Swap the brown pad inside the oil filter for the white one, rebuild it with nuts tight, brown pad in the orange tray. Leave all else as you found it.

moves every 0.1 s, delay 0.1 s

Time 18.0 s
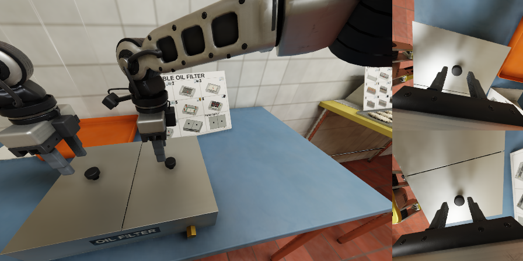C535 R482563311500600500488500599045e545493280 L431563304500600500488500599046e376529263 E509536

hold
hold
hold
hold
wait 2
R501502500 L501502500
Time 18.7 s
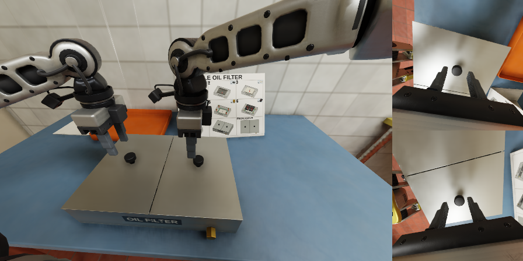C535 R497563312500600500506500600045e554493271 L446563315500600500505500600046e384529284 E519536

R508515500 L508515501500501500500
R515529501 L514529501
R511534501 L511534501
R504531501 L504531500
R500519500 L499518499
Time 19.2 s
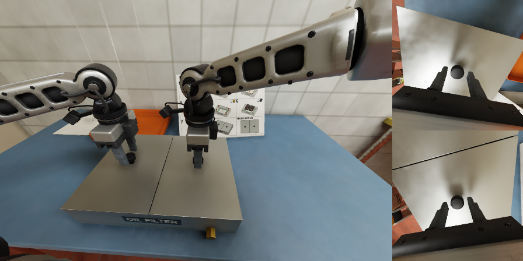C535 R501573312500600500506500600045e557496273 L450574315499600500506500600046e385531286 E519536

L499506500
R500500500
R500500500500500500460 L500499500500500500460
R500500500500500500460 L500499500500500500460
R500500500500500500462 L500500500500500500460
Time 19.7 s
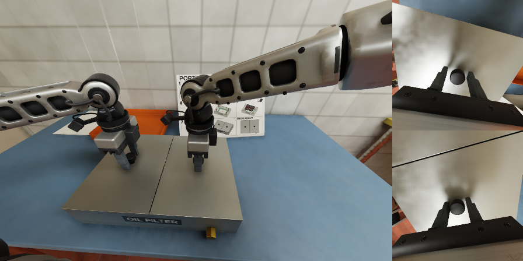C535 R501578313500600500506500600031e557498274 L450578315500600500506500600046e385532285 E519536

hold
hold
L500500500500500500468
R500498500
R500491500
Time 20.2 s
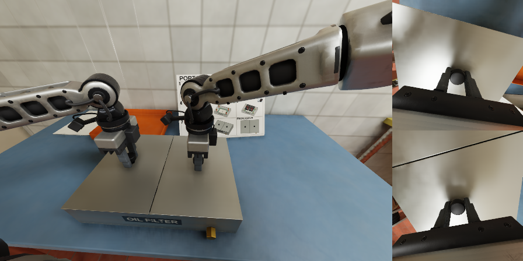C535 R501578313500600500506500600031e557498274 L450578315500600500506500600031e385532285 E519536

R501482500 L500498500
R505479500 L500491500
R508481499 L500483500
R506487499 L501479500
L501480500
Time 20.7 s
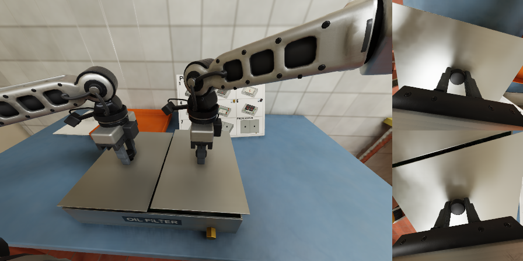C535 R503571312500600500506500600031e559495272 L450575315500600500506500600031e385531285 E519536

L500488500
hold
hold
R522499498 L522498499
R545499497 L544498498e528489535
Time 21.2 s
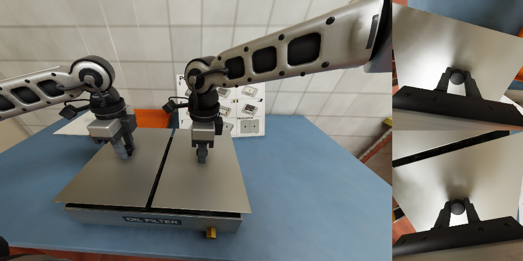C535 R504570312500600500505500600031e560494272 L451570315500600500506500600031e386530286 E519536

R555498498 L554498497500501500500e536486539
R553498497 L553498497
R551498496 L550499497
R552499497 L551499497
R552499497 L552498497
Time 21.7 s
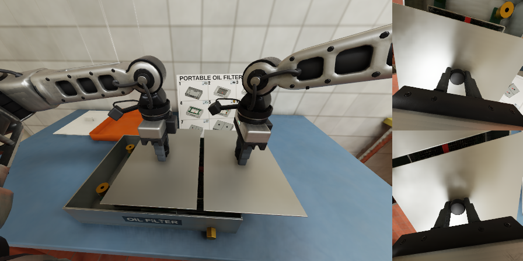C535 R533570311500600500505500600031e581493264 L479570314499600500506500600031e405524306 E519536

R552498497 L552498497e548490521
R552498497 L551499497
R551498497 L551498497
R551499497 L551498497
R551498497501500500500 L551498498
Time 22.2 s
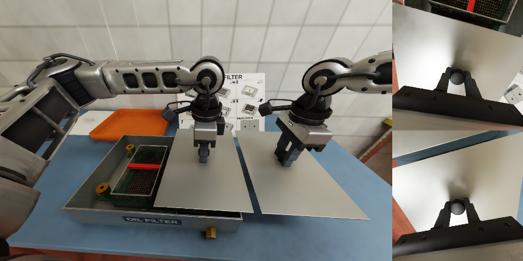C535 R562570309500600500505501600031e599496253 L508570312499600500506500600031e433520317 E519536

R552498497e527515478 L551498498
R552498497e524517480 L551498497
R551499497 L551499498
R551498497e518518483 L550499498
R551498497 L550498498
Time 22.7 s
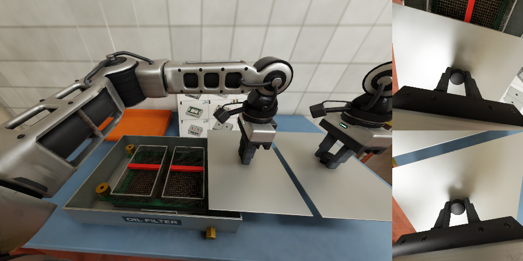C535 R591570308499600500505500600031e612503241 L536570311499600500506500600031e461520317 E519536

R551500497 L550499498
R548502498 L548501498
R542507498 L542507499
R527522499 L526523500
R511538499 L510539501
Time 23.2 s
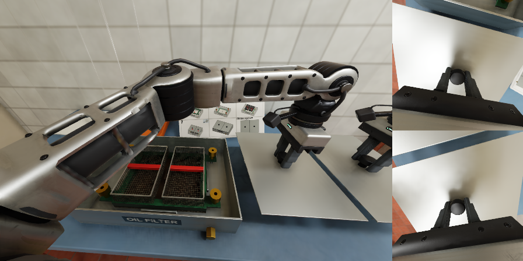C535 R615572307499600500505500600031e619511235 L560572310499600499506501600031e488522307 E519536

R501547500e505524504 L501547502
R499547500e504525506 L499547501
R499536499e501514506 L499536500
R499521500e500507504 L499521499
R499508500e500504502 L499508500
